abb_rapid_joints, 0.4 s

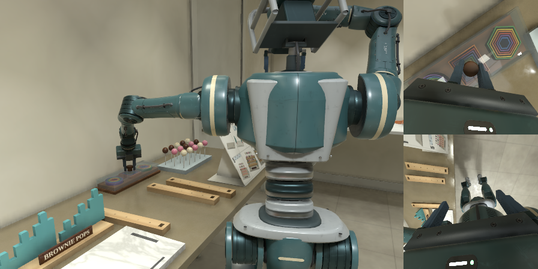R joints 142 15 -91 95 -39 98 -97, 289 2 501, 0 0 -100, 0 -100 0, 110. L joints 79 74 -112 52 -71 41 0, 459 688 65, 34 16 -92, 43 -90 0, 31. Torso joints 480. Base. Camera -854 98 527, 96 17 -21, 17 -98 -2
T_ROB_R: MoveAbsJ [141.6,14.9,-90.7,94.5,-39.0,97.6,-97.1], vmax, fine, tool0;
T_ROB_R: g_MoveTo 110.0;
T_ROB_L: MoveAbsJ [79.2,73.7,-112.0,52.3,-71.4,40.5,0.4], vmax, fine, tool0;
T_ROB_L: g_MoveTo 30.6;
Set_torso [480.3];
Set_base [0.0,0.0,0.0];

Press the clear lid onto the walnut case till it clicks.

T_ROB_R: MoveAbsJ [141.6,14.8,-90.8,94.4,-39.0,97.6,-97.1], vmax, fine, tool0;
T_ROB_L: MoveAbsJ [78.2,73.1,-111.8,51.5,-70.5,39.9,-0.2], vmax, fine, tool0;
T_ROB_L: g_MoveTo 19.0;
Set_base [0.1,-0.1,0.0];
